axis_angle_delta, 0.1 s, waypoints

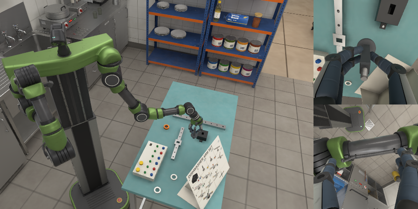R 253 -202 1659, 0 0 -100, 100 0 0, 126, tips 0 -75 146, 12 74 147, -12 74 147. L 323 747 1012, 0 0 -100, 71 71 0, 10, tips 0 14 145, 12 -14 146, -12 -13 147. Base. Camera 1217 -216 2451, -61 41 -68, 54 84 3

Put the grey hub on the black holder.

right position: 0.0 0.0 0.0; rotation: 0.20 -0.98 0.01 0.1
left position: -0.1 0.0 0.1; rotation: 0.21 0.52 -0.83 0.4; gripper: 0.0; thumb: 0.0 -1.8 -0.8; index: 0.0 1.5 -0.7; middle: 0.0 1.8 -0.7
base: -3.4 4.8 -2.2
